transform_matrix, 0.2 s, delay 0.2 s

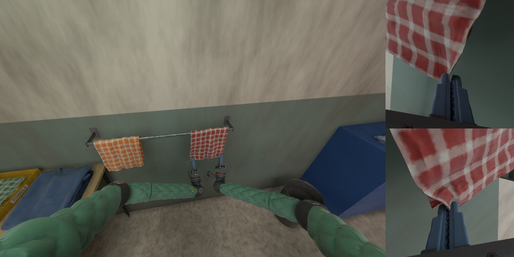R 884 -94 68, 82 1 57, -56 -18 81, 2. L 830 106 58, 77 24 59, 56 18 -81, 2. Base. Head 8 35. Camera 154 12 820, 81 11 -58, 14 -99 0
right matrix: -0.109 -0.563 0.819 0.884 0.984 -0.178 0.009 -0.094 0.141 0.807 0.574 0.068; gripper: 0.002
left matrix: 0.299 0.564 0.770 0.830 -0.954 0.177 0.241 0.106 0.000 -0.807 0.591 0.058; gripper: 0.002
base: 0.000 0.000 0.000
head: 0.138 0.611

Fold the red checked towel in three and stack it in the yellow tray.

right matrix: -0.064 -0.492 0.868 0.818 0.990 -0.139 -0.006 -0.111 0.123 0.859 0.496 0.083; gripper: 0.005
left matrix: 0.272 0.490 0.828 0.764 -0.962 0.137 0.234 0.091 0.001 -0.861 0.509 0.077; gripper: 0.000
base: 0.000 0.000 0.001
